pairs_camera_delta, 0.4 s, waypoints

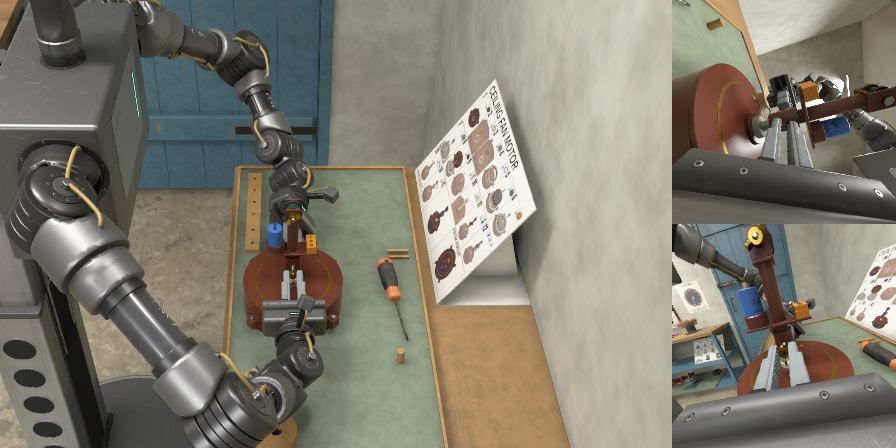R -80 101 1583, -6 -69 72, 100 -1 7, 14. L -83 50 1640, 5 69 -72, -46 -63 -63, 10. Base. Camera 1294, 4 -73 -69

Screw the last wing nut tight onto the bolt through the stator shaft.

R: position x=+0 y=-7 z=+7 grip=-14 | L: position x=+0 y=+0 z=+0 grip=-10 | base forward=+0 left=+0 turn_left=+0.0
